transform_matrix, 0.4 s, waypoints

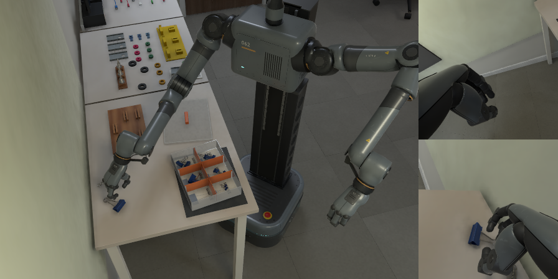R 696 -302 59, -1 1 -100, 99 -15 -1, 18, tips 17 23 107, 26 70 109, 6 44 75, -13 40 67. L 463 470 201, -1 -1 -100, -96 28 1, 15, tips 17 -31 123, 25 -63 125, 6 -63 125, -13 -41 67. Base. Camera 1275 521 1383, -56 -37 -74, -53 85 -3
right matrix: 0.151 0.988 -0.010 0.696 0.989 -0.151 0.007 -0.302 0.005 -0.011 -1.000 0.059; gripper: 0.018; thumb: 0.017 0.023 0.107; index: 0.026 0.070 0.109; middle: 0.006 0.044 0.075; ring: -0.013 0.040 0.067
left matrix: -0.280 -0.960 -0.008 0.463 -0.960 0.280 -0.010 0.470 0.012 0.005 -1.000 0.201; gripper: 0.015; thumb: 0.017 -0.031 0.123; index: 0.025 -0.063 0.125; middle: 0.006 -0.063 0.125; ring: -0.013 -0.041 0.067
base: 0.000 0.000 0.000

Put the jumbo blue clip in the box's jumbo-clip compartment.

right matrix: 0.157 0.988 -0.003 0.723 0.988 -0.157 0.000 -0.325 0.000 -0.003 -1.000 0.056; middle: 0.006 0.044 0.074
left matrix: -0.280 -0.960 -0.009 0.463 -0.960 0.280 -0.011 0.470 0.013 0.006 -1.000 0.201
